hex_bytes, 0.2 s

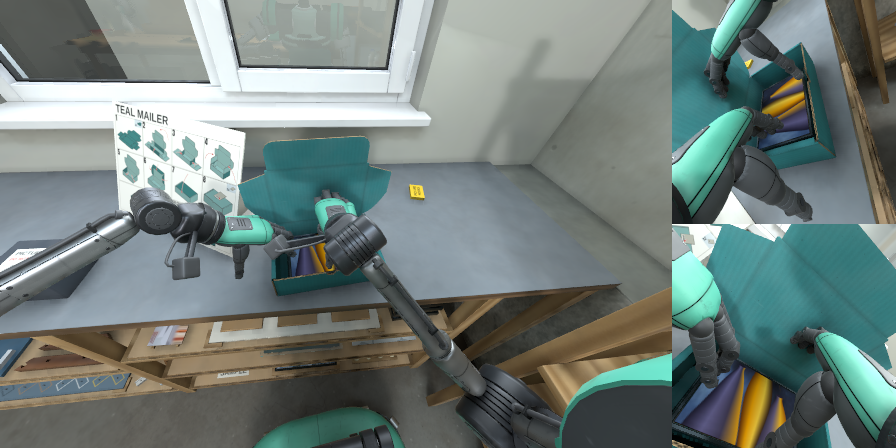R -14 375 336, -7 95 31, -17 -32 93, 96, tips 15 -27 114, 21 120 115, 4 122 115, -13 122 112, -28 117 92. L -136 407 277, 6 100 4, -87 7 -48, 96, tips 15 12 123, 21 -105 124, 4 -106 125, -12 -107 121, -29 -104 102. Base. Head -12 36. Camera 1258, 2 72 70, 100 -3 0

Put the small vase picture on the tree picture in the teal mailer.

80580674893A7F68010008008008008008008008008008008008008008008008007D38F16A17F87F0747012800800800800800800800800800800800800800800800800800800800800
